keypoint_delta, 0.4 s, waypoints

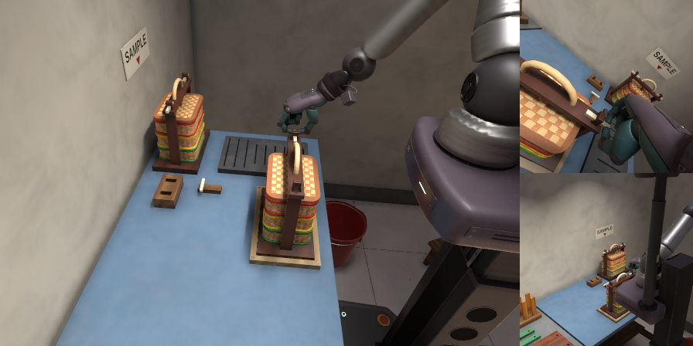R 121 496 772, -7 100 3, -100 -7 4, 0, tips 18 36 106, 19 56 108, 6 44 65, -10 41 58, -20 38 54. Base. Camera 717, 4 63 77, 100 -6 0

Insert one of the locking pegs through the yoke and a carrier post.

R500500498501500499501500499t500498500i500502500m500500500r500500499l501500500
